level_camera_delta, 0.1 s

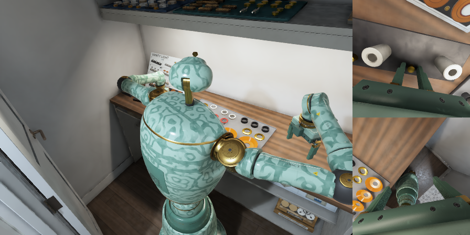R 436 685 597, -1 100 -1, 24 -1 -97, 110. L -194 895 1309, 0 100 -1, 88 -1 -48, 30. Base. Camera 1772, -7 63 78, 99 10 0

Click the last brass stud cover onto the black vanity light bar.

R500500500 L500479501500500499500 B500500500
